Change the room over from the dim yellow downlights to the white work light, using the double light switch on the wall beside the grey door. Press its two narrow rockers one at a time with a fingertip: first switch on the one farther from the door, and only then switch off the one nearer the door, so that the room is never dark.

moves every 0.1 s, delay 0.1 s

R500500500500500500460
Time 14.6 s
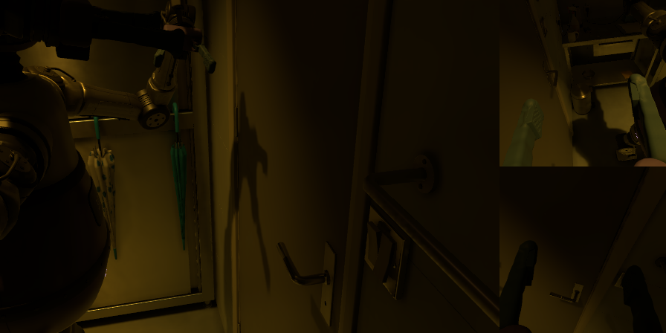C524 R477527412590521538538505408100e423574337 L467561517516531406404483478100e429612599

R502503497500502501460
R504508494500504502460
R509516489499506504460
R514523482499508506460
R517529477499510506460
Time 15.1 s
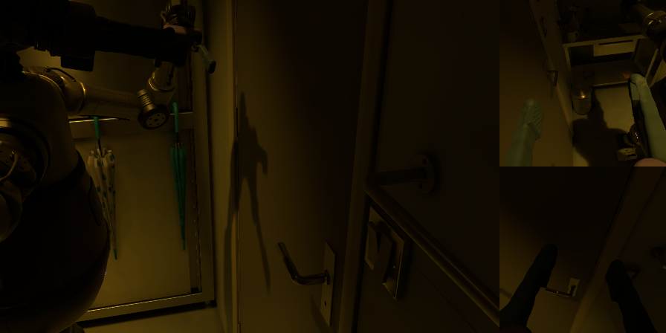C524 R480532408591526532531506405060e426576337 L467561517516531406404483478100e429612599

R520533475498510506460
R522535474498510506460
R523536474499510506479e517538513
R524536474499511506500e497531505
R524535474498511507500e490525501
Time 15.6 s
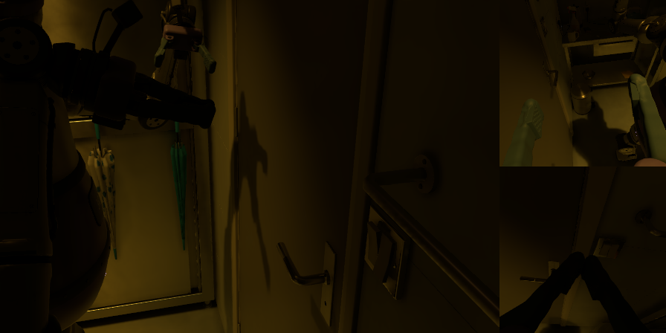C524 R492551395592536515513507401000e441597344 L467561517516531406404482478100e429612599

R525534475498510506500e487521501
R527533477499511506500e488519500
R529532478499511506500
R531531479498510506500
R531529481498510506500
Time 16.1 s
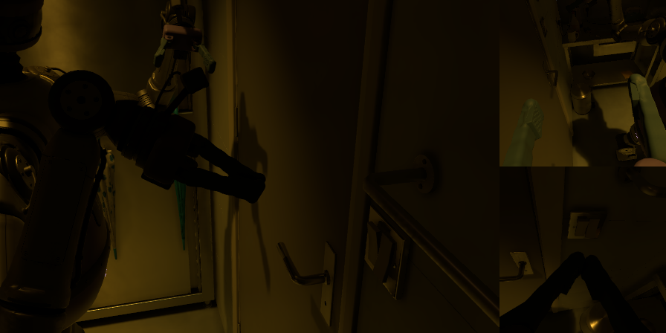C524 R507569382588547496493505400000e436609345 L467561517516531406404483478100e429612599

R531526485498510506500
R528520490499509505500
R525515494499508504500
R519509496499507503500
R512505498499505502500
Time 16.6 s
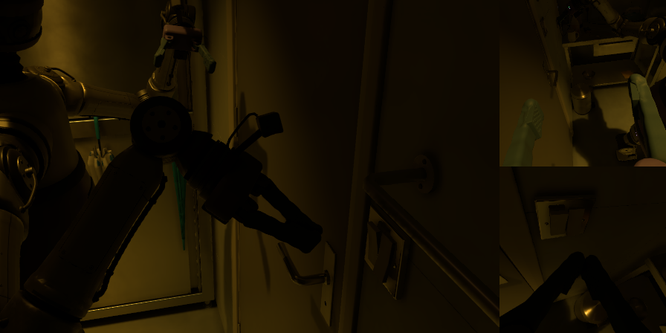C524 R522581375581556480476501403000e435603343 L467561517516531406404483478100e429612599

R507502499
hold
hold
R501501500
R505506499500500501500
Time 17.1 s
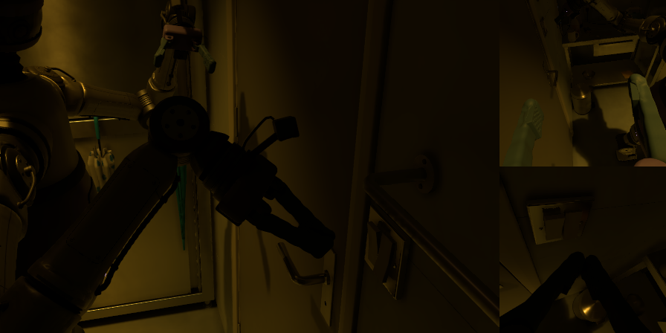C524 R525582375579557477473500404000e434597341 L467561517516531406404483478100e429612599

R509512497
R514516496
R519519497
R519516497
R517513498
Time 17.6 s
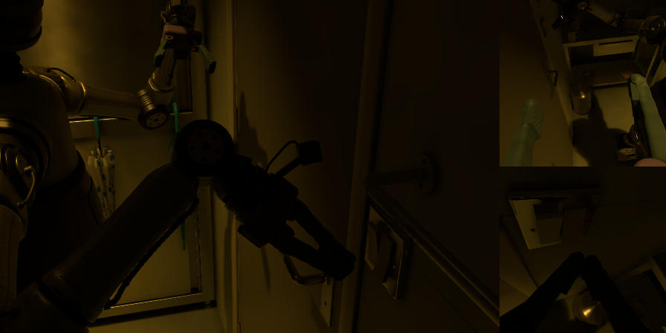C524 R532590373579558477472500404000e435598342 L467561517516531406404483478100e429612599

R515508500
R512504502
R510502502
R508501502
R506500501
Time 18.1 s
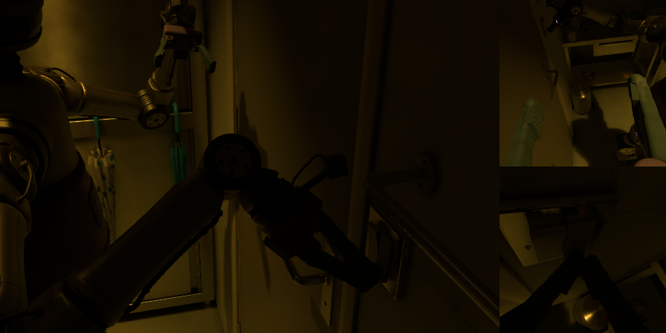C524 R539593374579558477473500404000e438598343 L467561517516531406404483478100e429612599

R502500501
R496500499
R489499498e485485491
R484494502e484484490
R484488507e493488495
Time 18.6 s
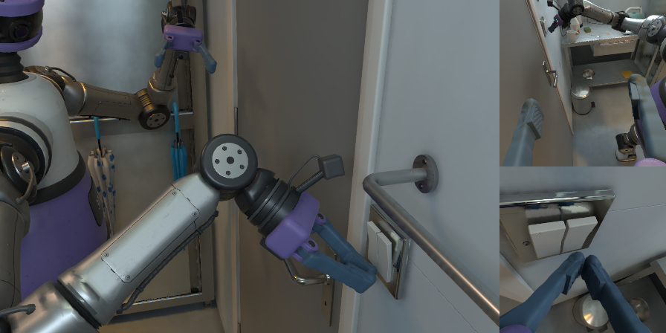C524 R537593373579557477472500404000e437596342 L467561517516531406404482478100e429612599

R488484511501500500500e501489499
R493482513
R498485511
R503490510
R503495506
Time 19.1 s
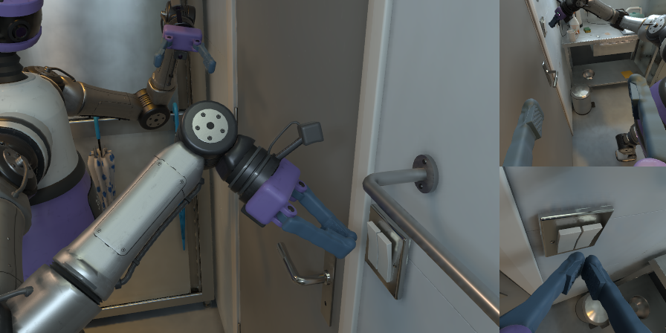C524 R532584379579557478473501404000e439593342 L467561517516531406404483478100e429612599

hold
R500500500
hold
R501500500
R506500501
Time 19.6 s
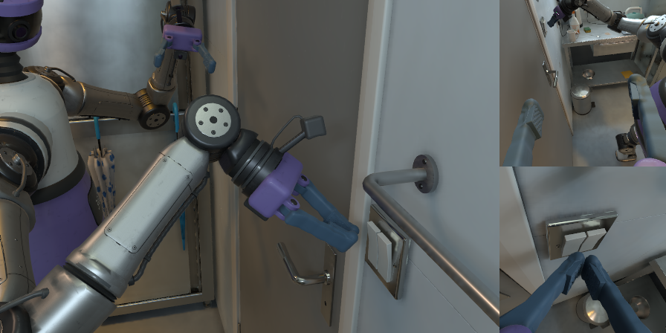C524 R533584380579557478473501404000e442596344 L467561517516531406404483478100e429612599

R510500502499500500500
R511500503
R510500503
R507500502
hold
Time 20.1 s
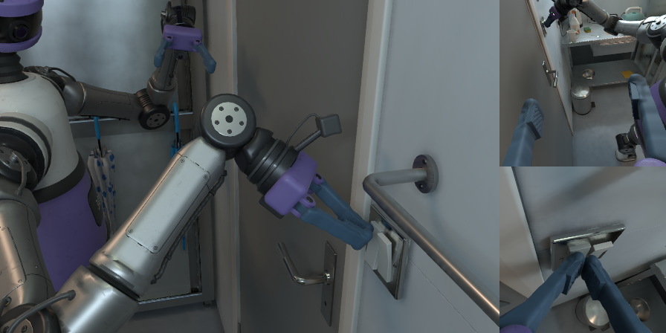C524 R538584382579557477473500404000e448599348 L467561517516531406404483478100e429612599

R496500499
R489500498
R479499498
R473498500500500500540
R474498501500500500540
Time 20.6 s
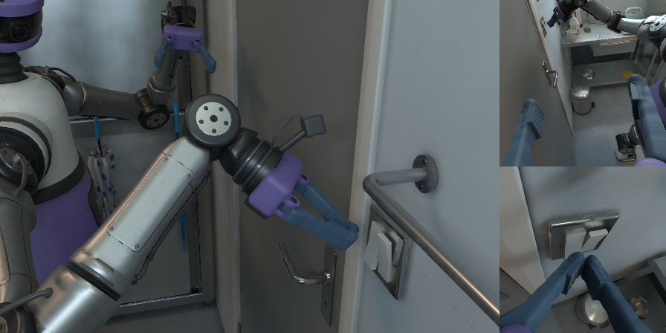C524 R531583381579557477473500404000e443596345 L467561517516531406404483478100e429612599

R477499501500500500540e476479489
R479499503500500500540e487497495
R476499503500500501540e498521501
R468499501501500501540e502535506
R464498501500500500540
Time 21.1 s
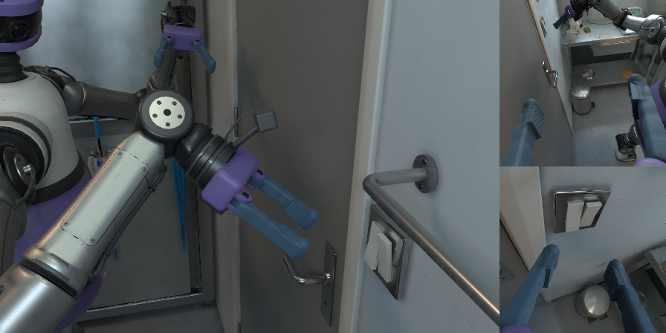C524 R517582382579557478473500404068e434593341 L467561517516531406404482478100e429612599

R467498501500500500521
R475499501500501501500e498511502
R484500500e495499498
R491500500e495496497
hold
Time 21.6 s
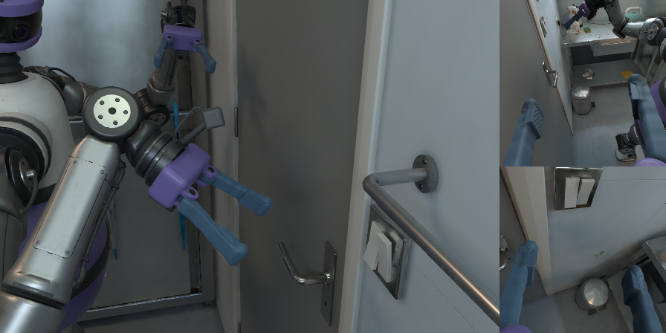C524 R503582383579557478473500404100e433605343 L467561517516531406404483478100e429612599

hold
hold
hold
hold
hold
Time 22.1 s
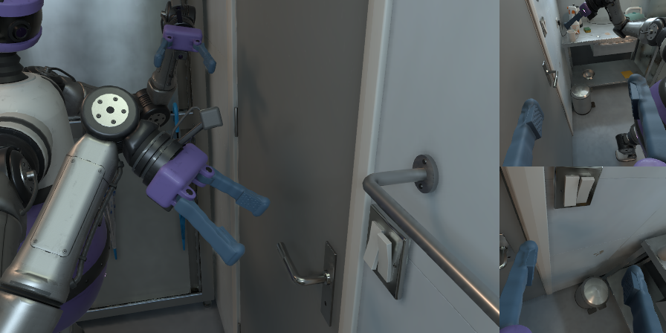C524 R503582383579557477472500404100e433604342 L467561517516531406404483478100e429612599

hold
hold
hold
hold
hold
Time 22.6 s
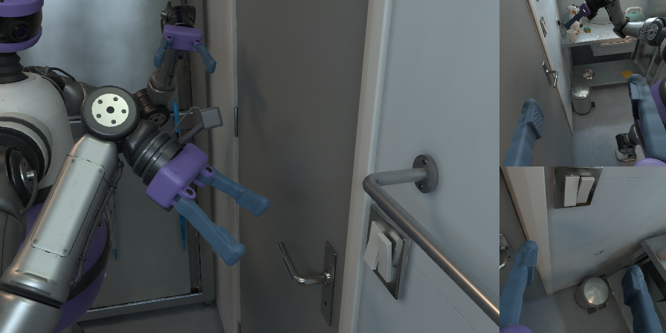C524 R503582383579557477472500404100e433604342 L467561517516531406404483478100e429612599

done
